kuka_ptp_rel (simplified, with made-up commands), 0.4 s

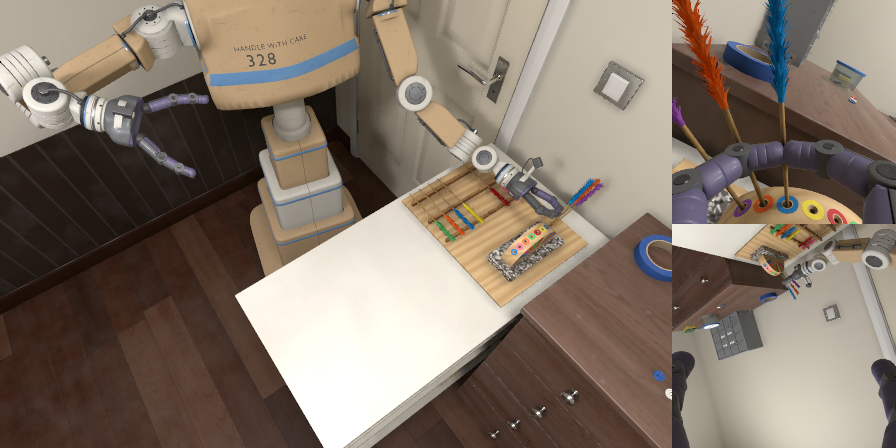R joints 74 66 -29 103 -73 39 6, 404 -252 491, 28 88 -37, -85 41 33, 126, tips 0 -74 146, 0 74 147. L joints 43 -1 74 41 -29 -2 65, 645 526 144, 92 39 -8, 38 -80 46, 0, tips 0 7 130, 0 -6 131. Torso joints 585. Base. Camera 1042 -173 1062, -52 15 -84, 33 94 -4

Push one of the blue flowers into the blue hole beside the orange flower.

R: PTP_REL {A1 -0.18, A2 0.19, A3 0.22, A4 0.30, A5 0.14, A6 0.09, A7 0.19}
L: PTP_REL {A1 -0.09, A2 -0.19, A3 0.07, A4 0.46, A5 -0.12, A6 -0.20, A7 0.11}
L: GRIP(10.9)
L: SET_thumb({thumb_x 0.0, thumb_y 16.5, thumb_z 5.3})
L: SET_index({index_x 0.0, index_y -21.3, index_z 8.2})
